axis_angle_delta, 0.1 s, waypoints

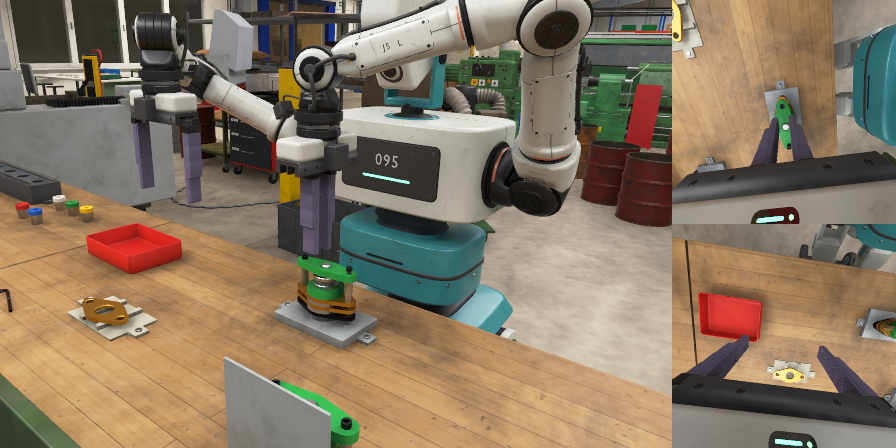R 400 -291 177, 0 0 -100, 1 100 0, 128. L 349 9 133, 0 0 -100, -100 2 0, 19. Base. Camera 934 496 418, -75 -58 -32, -62 79 2

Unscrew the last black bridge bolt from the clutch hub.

right position: -0.1 0.0 0.0; rotation: 1.00 -0.02 -0.01 0.1
left position: 0.0 -2.1 -0.3; rotation: -0.01 -0.10 -1.00 5.0
base: 0.0 0.0 0.0
